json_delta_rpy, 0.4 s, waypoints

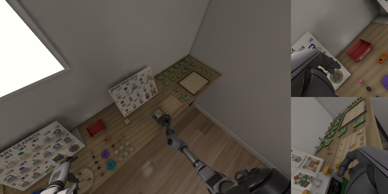R 443 -300 66, 91 31 -26, 26 -94 -20, 21, tips 15 21 109, 23 69 109, 5 44 65, -12 43 57, -28 39 52. L 369 320 220, 0 0 -100, -100 0 0, 96, tips 15 12 123, 26 -105 124, 5 -106 125, -16 -106 122, -40 -102 103. Base. Head -28 58. Camera 221 -32 910, 47 -25 -85, -47 -88 0

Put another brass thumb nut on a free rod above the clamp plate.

{"right": {"position": {"x": -20.8, "y": -4.6, "z": 4.5}, "grip": 0.20, "thumb": {"thumb_x": 0.0, "thumb_y": 1.0, "thumb_z": -1.0}, "index": {"index_x": -0.4, "index_y": -0.3, "index_z": 0.0}, "middle": {"middle_x": 0.0, "middle_y": -0.5, "middle_z": 8.1}, "ring": {"ring_x": 0.3, "ring_y": -2.3, "ring_z": 9.0}, "little": {"little_x": 0.2, "little_y": -1.5, "little_z": 6.8}}, "left": {"position": {"x": -0.1, "y": -0.1, "z": 0.0}}, "base": {"forward": -0.2, "left": -0.2, "turn_left": 0.0}}
